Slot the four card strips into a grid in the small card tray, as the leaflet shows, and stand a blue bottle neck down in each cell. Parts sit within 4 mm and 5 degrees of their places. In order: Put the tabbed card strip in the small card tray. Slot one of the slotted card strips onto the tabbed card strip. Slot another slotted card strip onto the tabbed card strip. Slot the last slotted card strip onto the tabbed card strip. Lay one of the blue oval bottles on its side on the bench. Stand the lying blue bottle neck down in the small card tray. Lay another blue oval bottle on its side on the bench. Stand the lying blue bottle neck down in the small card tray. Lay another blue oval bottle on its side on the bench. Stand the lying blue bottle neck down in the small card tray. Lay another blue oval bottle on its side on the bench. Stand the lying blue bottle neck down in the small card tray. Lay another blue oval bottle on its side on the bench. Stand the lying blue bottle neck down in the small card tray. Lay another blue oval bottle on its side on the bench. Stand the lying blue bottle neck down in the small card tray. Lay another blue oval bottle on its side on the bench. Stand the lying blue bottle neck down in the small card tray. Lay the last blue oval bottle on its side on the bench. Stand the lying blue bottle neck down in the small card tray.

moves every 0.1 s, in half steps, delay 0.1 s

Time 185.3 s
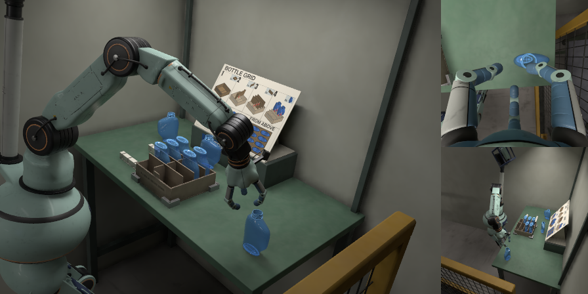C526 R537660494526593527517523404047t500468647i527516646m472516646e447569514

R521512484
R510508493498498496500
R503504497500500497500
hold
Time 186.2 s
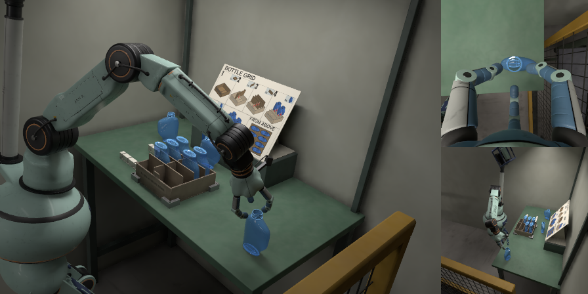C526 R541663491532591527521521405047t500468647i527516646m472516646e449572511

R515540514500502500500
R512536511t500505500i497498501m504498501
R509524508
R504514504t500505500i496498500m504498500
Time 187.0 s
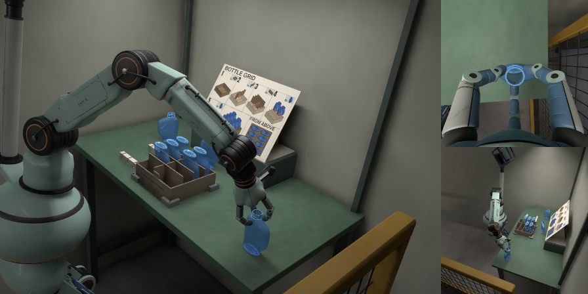C526 R544671494532591527520521404033t500476647i522513647m478512647e454576511

Rt500504498i494497497m506497497
Rt500507496i490494495m510494495
Rt500509496i489493495m511494495
Rm509495496
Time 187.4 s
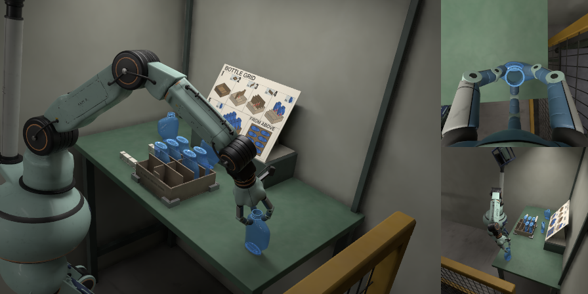C526 R544671494532591527520521404029t500477646i520512646m481511646e453576511

R501496501t500508497
R501478501499500501500
R503458506495500506500i490492495
R506452517484498518500
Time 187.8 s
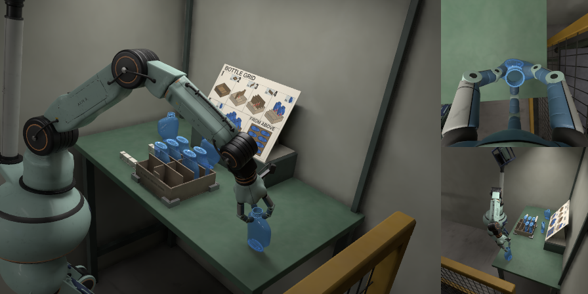C526 R544668494531591526519521404028t500478646i520512646m482510645e453575511

R508458527474498531500
R499474540466498539500
R485490551462496544500
R467508562461496545500
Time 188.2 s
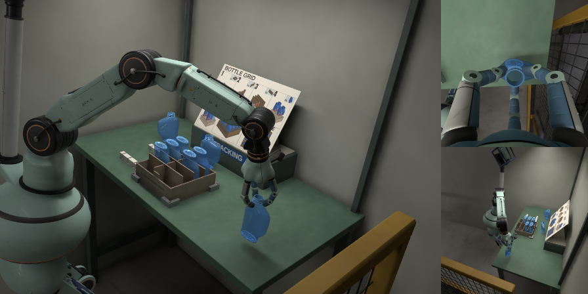C526 R544661500509599507519505402028t500478646i519512646m482510645e456577518

R449524567461498545500i491491495m507496497
R430540569461496545500
R417552568463496545500
R414562562463498545500
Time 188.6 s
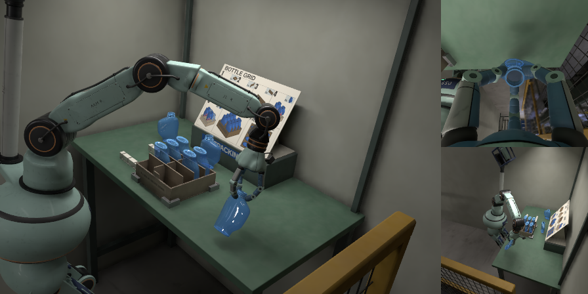C526 R531667513477595478524484404028t500478646i520512646m482510645e461582531

R414568554463498545500
R419576542466498545500
R429578532470498541500
R448576520478498529500
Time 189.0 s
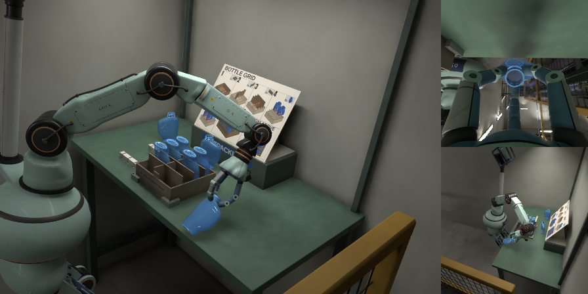C526 R512681523450574455533469411028t500478646i520512646m482510645e466591543

R472566509489500515500t500506498i494493497m503498499
R490554505
R500544506
R503524506t500508497m506496498
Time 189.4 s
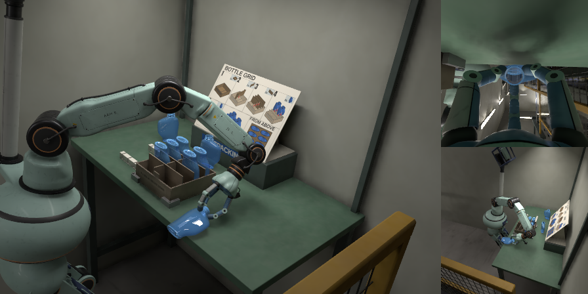C526 R507693525443565450537465414032t500477647i521511647m479512646e471603548

R501510501i491494496m509495497
Rt500509496i489493495m511493496
Rt500510496
Rt500507497i492495496m509495497
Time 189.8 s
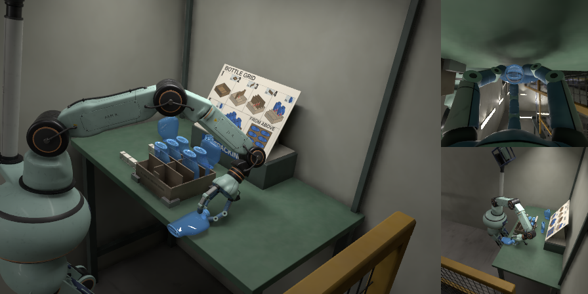C526 R507695525443564449537465414032t500476647i521511647m478512646e472606548

R500500500t500502499i497498499m503498499
Rt500499500i501500500m499501500
Rt500497500i503501500m497502500
Rt500497500i503502500m497503500
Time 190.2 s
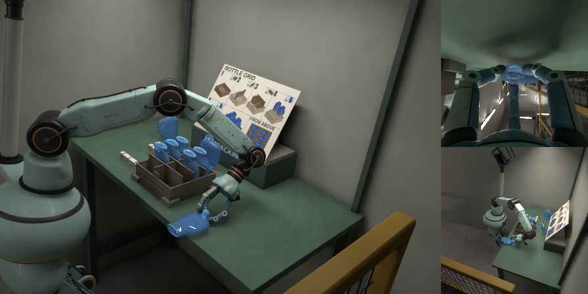C526 R507695525443565450537465414035t500475647i522512647m477512646e472605548

R500498500
Rm500500501
Rm501499500
Rt500499500m501500500
